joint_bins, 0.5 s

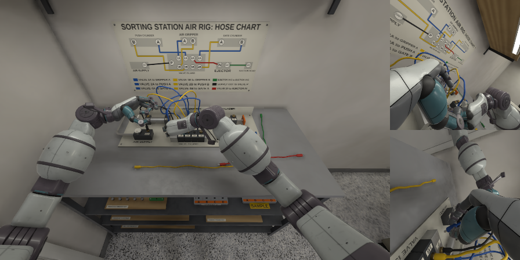R joints 41 21 -40 105 62 -58 -74, 654 109 123, 61 31 -73, -31 94 14, 0, tips 19 47 153, 35 71 156, 9 61 153. L joints 29 36 -10 94 113 -64 6, 644 184 236, -29 -92 -26, -92 34 -18, 35, tips 23 -20 140, 23 -97 142, 9 -54 93. Torso joints 563. Base. Head 0 45. Camera 118 1 666, 71 0 -71, 0 -100 0

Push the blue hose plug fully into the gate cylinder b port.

94 143 155 174 80 119 206 0 129 135 125 127 125 127 127 125 126 114 165 113 181 55 167 195 76 128 128 128 128 128 128 128 128 128 128 128 128 128 128 128
